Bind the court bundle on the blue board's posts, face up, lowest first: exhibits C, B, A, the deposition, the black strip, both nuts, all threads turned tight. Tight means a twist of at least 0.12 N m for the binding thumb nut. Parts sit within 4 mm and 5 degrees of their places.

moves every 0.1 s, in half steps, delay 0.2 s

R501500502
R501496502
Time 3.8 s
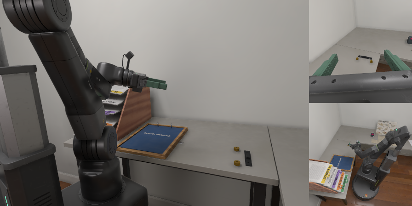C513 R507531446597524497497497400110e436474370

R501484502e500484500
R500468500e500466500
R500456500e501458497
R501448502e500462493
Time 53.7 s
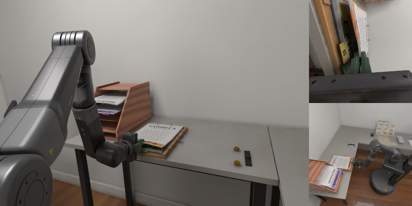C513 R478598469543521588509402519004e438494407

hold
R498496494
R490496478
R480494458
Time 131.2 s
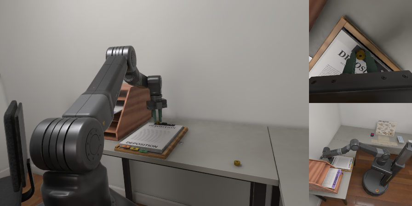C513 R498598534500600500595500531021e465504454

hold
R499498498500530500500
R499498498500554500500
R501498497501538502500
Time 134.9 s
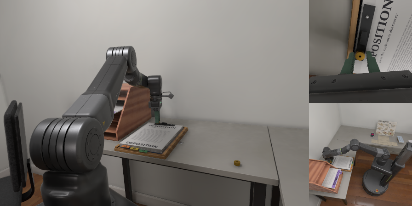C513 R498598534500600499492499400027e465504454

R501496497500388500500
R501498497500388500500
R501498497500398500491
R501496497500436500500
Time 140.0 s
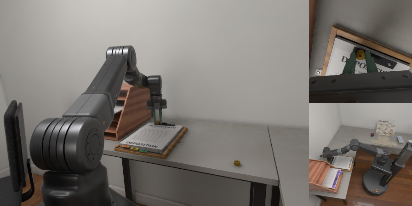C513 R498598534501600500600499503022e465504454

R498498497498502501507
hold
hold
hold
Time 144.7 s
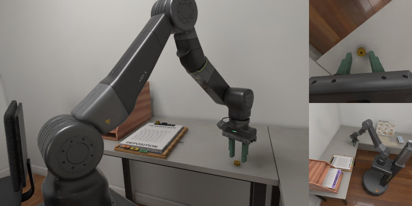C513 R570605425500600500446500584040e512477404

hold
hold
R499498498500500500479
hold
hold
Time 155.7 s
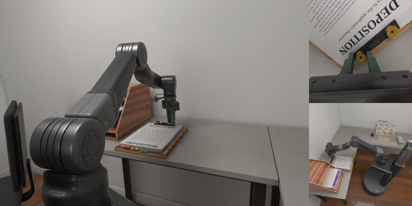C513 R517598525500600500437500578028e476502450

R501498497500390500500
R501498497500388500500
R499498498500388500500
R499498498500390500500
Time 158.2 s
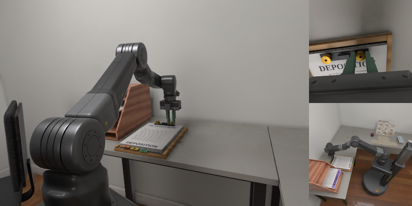C513 R517598525500600500586500448021e476502450

R499496496500610500500
R498496497502610499500
R499496498500610500500
R501496497500610500500
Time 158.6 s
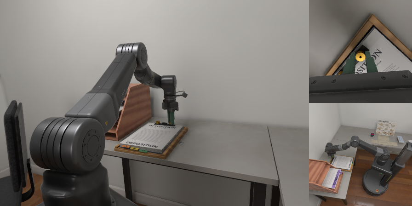C513 R517598525500600500521500402021e476502450

R501496497502610499500
R501496497502610499500
R501496497502610499500
R501496497502610499500
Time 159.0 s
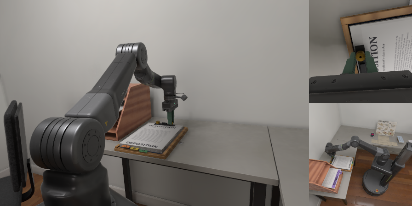C513 R517598525500600500434500425021e476502450

R501496497502612499500
R501496497502612499500
R501496497502610499500
R501496497500610500500
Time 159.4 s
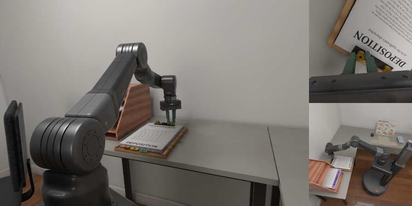C513 R517598525500600500401500489021e476502450

R501496497500610500500
R501496497500610500500
R501496497499610498500
R501496497499610498500
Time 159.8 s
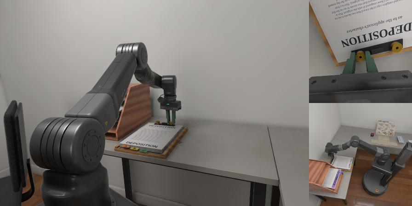C513 R517598525500600500425500566021e476502450

R501496497500610500500
R501496497500610500500
R501496497500610500500
R501496497500610500500
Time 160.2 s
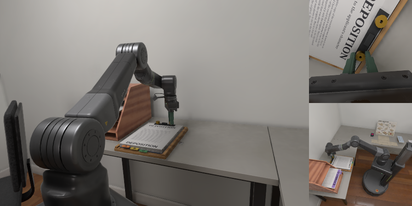C513 R517598525500600500509500600021e476502450

R501496497500612500500
R501496497500612500500
R501496497500610500500
R501496497500610500500
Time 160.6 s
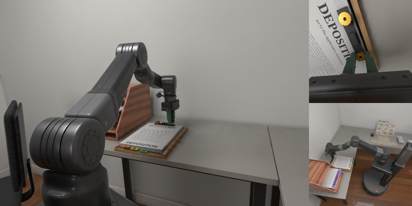C513 R517598525500600500580500560021e476502450

R501496497500602500510
R501496497500564500507
R501496497500524500500
R501496497500506500500
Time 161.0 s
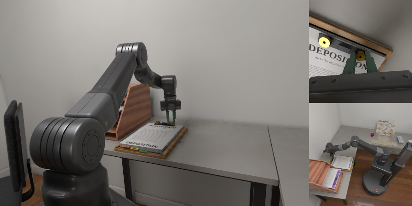C513 R517598525500600500600500496021e476502450

hold
R498500497
hold
hold
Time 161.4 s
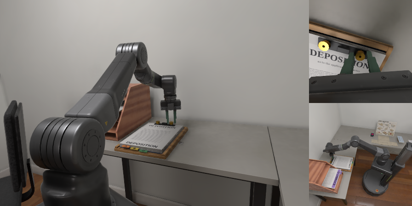C513 R517598525500600500600500493028e476502450

hold
R501498497500454500500
R501498497500406500500
R501498497500390500500
R501496497500390500500
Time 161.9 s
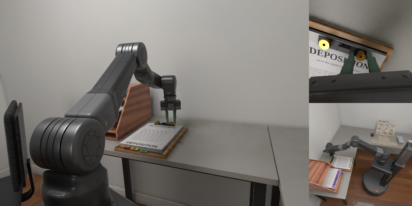C513 R517598525500600500600500507028e476502450

R499496498500390500500
R499498498500390500500
R501498497500390500500
R501498497500390500500
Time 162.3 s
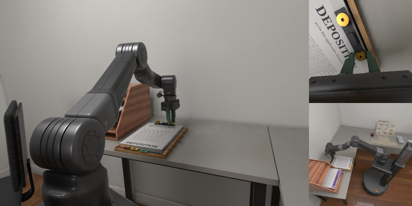C513 R517598525500600500554500584028e476502450

R501498497500390500500
R499498498500390500500
R501498497500390500500
R501498497500390500500
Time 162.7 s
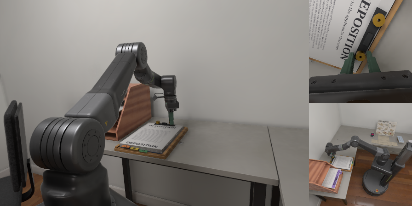C513 R517598525500600500474500596028e476502450

R501498497500390500500
R499496498500390500500
R499496498500390500500
R501498497500388500500
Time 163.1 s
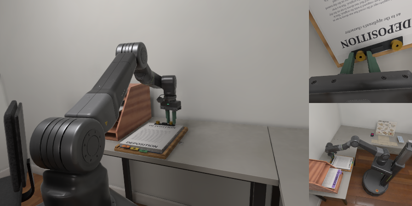C513 R517598525500600500411500545028e476502450

R501498497500388500500
R501498497500390500500
R501498497500390500500
R501498497500390500500
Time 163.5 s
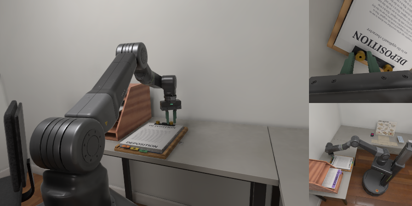C513 R517598525500600500403500474028e476502450

R499498498502390499500
R499496498502390499500
R501496497500390500500
R501498497500390500500
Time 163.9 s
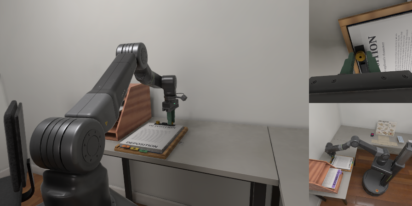C513 R517598525500600500464500407028e476502450

R501500497500390500500
R499498498500390500500
R499498498500390500500
R501496497500396500490
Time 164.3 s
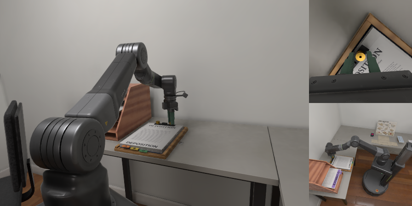C513 R517598525500600500535500406028e476502450

R501496497500434500500
R501498497500476500500
hold
hold
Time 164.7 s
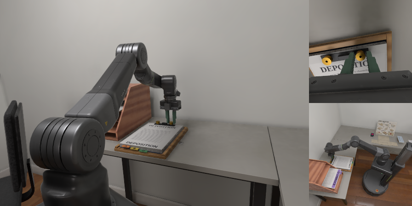C513 R517598525500600499588500452022e476502450

R501498497503500501496
hold
R501498497500500500500
hold
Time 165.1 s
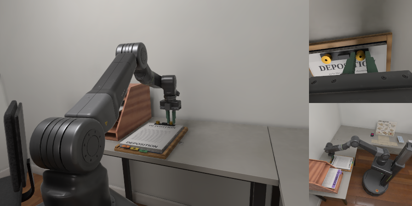C513 R517598525500600500588500452022e476502450

hold
R499498498500546500500
R499498498500594500500
R501498497500610500500
R501498497500610500500
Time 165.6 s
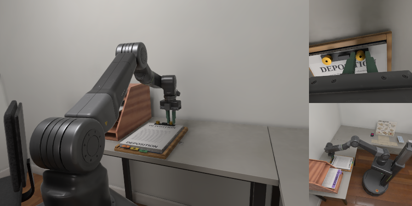C513 R517598525500600500581500441022e476502450

R501498497500610500500
R501498497502610499500
R501498497502610499500
R501498497500610500500
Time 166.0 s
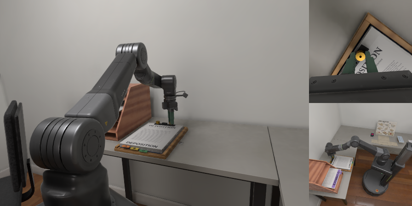C513 R517598525500600500500500400022e476502450

R501498497500610500500
R501498497502610499500
R501498497502610499500
R501498497500610500500
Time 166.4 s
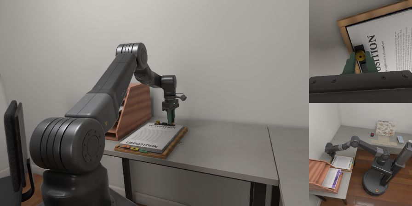C513 R517598525500600500434500425021e476502450

R501498497502610499500
R501498497502610499500
R501498497500610500500
R501498497500612500500
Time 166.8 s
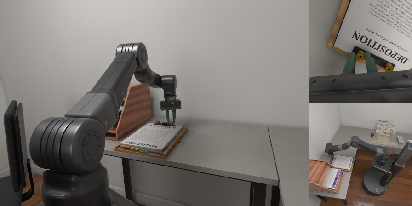C513 R517598525500600500400500509022e476502450

R499498496500612500500
R499498496500610500500
R499498496500610500500
R499498496500610500500
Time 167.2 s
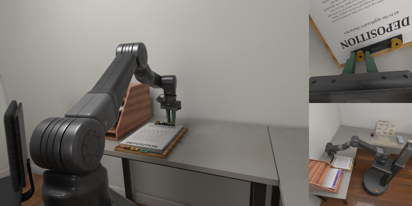C513 R517598525500600500432500574021e476502450

R499498498500610500500
R499498498500610500500
R499498498500610500500
R501498497500610500500
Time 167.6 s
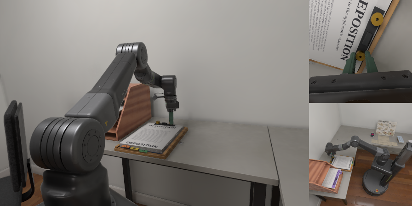C513 R517598525500600500509500600021e476502450

R501498497500610500500
R501498497500610500500
R501498497500610500500
R499498498500604500510
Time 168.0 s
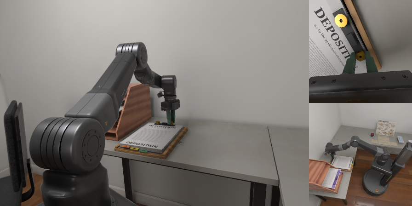C513 R517598525500600500585500552021e476502450

R499498498500566500506
R499498498500524500500
hold
hold
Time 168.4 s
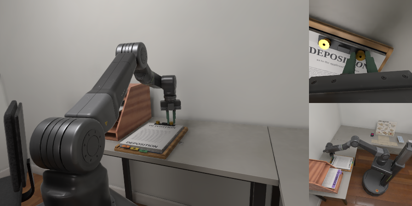C513 R517598525500600500600500494021e476502450

R499498496500500500500
hold
R501498497
hold
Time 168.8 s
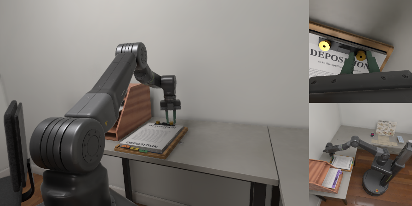C513 R517598525500600500600500494027e476502450

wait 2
R501498497500454500500
R501498497500408500500
R501498497500392500500
R501498497500390500500
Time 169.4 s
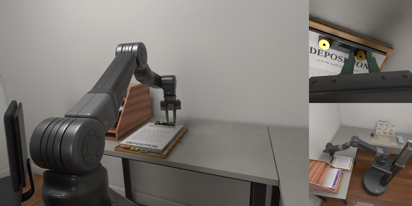C513 R517598525500600500600500507027e476502450

R499498498500388500500
R499498498500390500500
R501498497500390500500
R501498497500390500500
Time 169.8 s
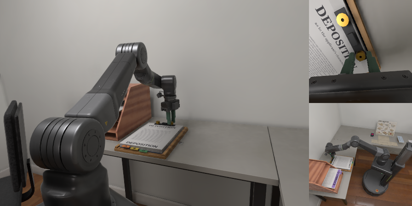C513 R517598525501600500554500584027e476502450

R501496497500390500500
R499496498498390501500
R499498496498390501500
R501500497500390500500
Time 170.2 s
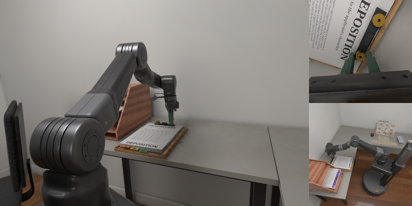C513 R517598525500600500484500599027e476502450

R501496497502388499500
R499496498500388500500
R499498498500390500500
R501500497500390500500
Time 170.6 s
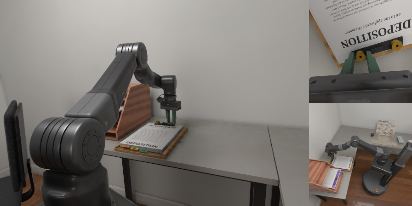C513 R517598525500600500416500554027e476502450

R501498497500390500500
R501498497500390500500
R501498497500390500500
R501498497500390500500
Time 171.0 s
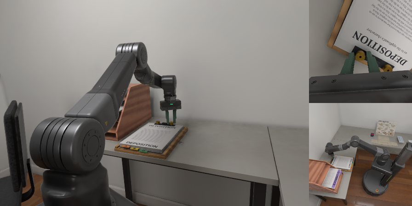C513 R517598525500600500407500464027e476502450

R499496498500390500500
R499496498500390500500
R501498497500390500500
R501498497500390500500
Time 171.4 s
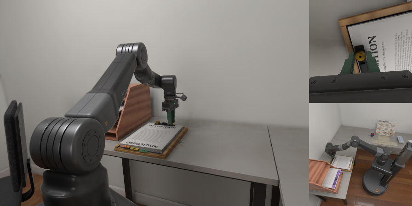C513 R517598525500600500454500411027e476502450

R501498497500390500500
R499498498502390499500
R499498498503390501500
R501496497500396500491
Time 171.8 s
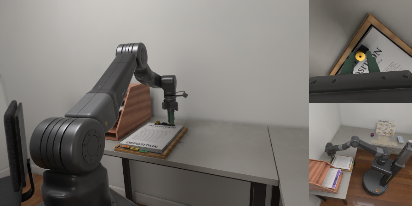C513 R517598525500600499535499406027e476502450

R501498497500434500500
R499498498500476500500
R499498496500496500500
hold
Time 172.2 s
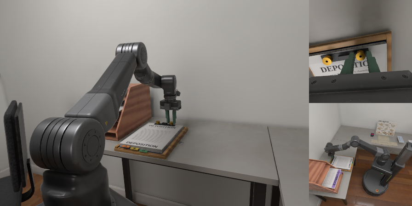C513 R517598525500600500587500450027e476502450

hold
R501498497500500500495
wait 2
R501498497500546500500
R501498497500594500500
